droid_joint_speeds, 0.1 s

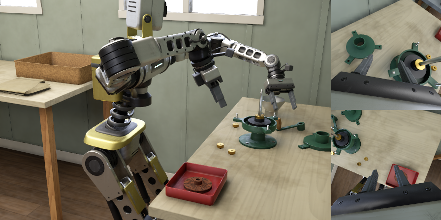R joints 129 55 -104 130 101 -72 -135, 378 -142 1064, 36 21 -91, 50 -86 0, 46. L joints 97 63 -109 83 132 -47 123, 550 279 936, 37 -60 -71, -85 -52 0, 70. Torso joints 373. Base. Camera 638 -1287 1425, -34 88 -32, 93 36 0

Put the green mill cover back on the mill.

[0.00, 0.00, 0.00, 0.00, 0.00, 0.00, 0.00, 0.58, -0.13, -0.50, -0.15, -0.61, -0.26, 0.58, 0.85, 0.36, 0.000, 0.000, 0.000, 0.00]
